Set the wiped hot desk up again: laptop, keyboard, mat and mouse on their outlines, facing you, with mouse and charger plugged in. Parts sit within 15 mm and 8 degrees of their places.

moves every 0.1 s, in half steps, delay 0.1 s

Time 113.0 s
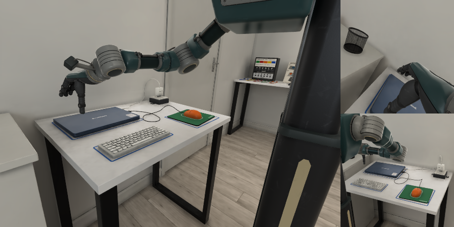C518 R420537393464593510421464550096t515487623i521605625m504606626r488607621l472604602e518496434

done
